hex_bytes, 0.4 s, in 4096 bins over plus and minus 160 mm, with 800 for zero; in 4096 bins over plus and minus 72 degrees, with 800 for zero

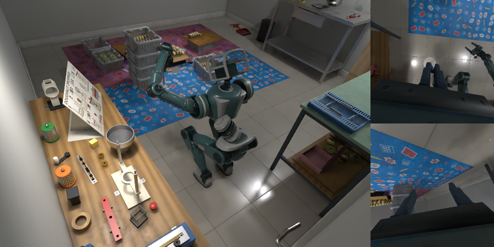R 226 1451 1879, -72 66 21, -28 0 -96, 80. L -86 885 1492, -10 96 26, 90 -2 43, 9. Base. Camera 1790, 6 68 73, 100 -8 0

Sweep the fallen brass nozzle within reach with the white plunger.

80080080080080080044D9CE6DEB588407807A1FF7800800800
